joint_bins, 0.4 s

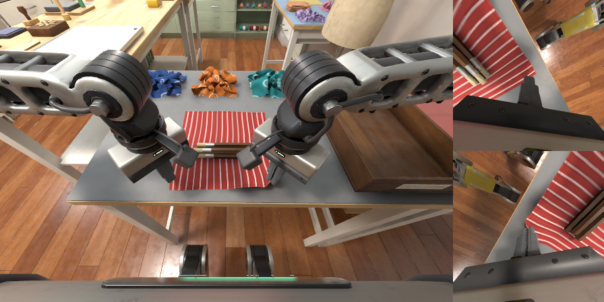R joints 98 37 -96 134 -85 85 -39, 281 -102 35, -1 -1 -100, 70 71 -1, 2. L joints 93 44 -91 136 -88 89 -43, 284 125 35, 0 0 -100, -71 71 0, 0. Torso joints 282. Base. Head 0 53. Camera 114 0 347, 61 0 -80, 0 -100 0

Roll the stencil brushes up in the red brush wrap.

128 128 128 128 128 128 128 1 127 124 128 126 127 128 130 51 128 128 128 128 128 128
